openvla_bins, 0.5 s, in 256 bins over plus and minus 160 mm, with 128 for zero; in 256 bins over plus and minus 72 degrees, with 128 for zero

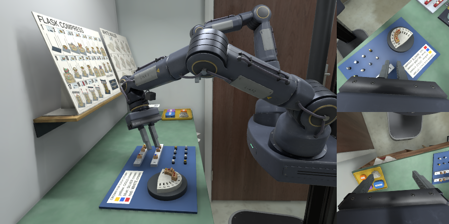R 155 -172 990, 5 96 27, -23 27 -93, 110. L -53 111 639, 34 93 -16, -81 21 -55, 20. Camera 368, -5 -96 -27

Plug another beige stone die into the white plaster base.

128 128 129 128 128 128 255 93 125 198 131 189 145 46
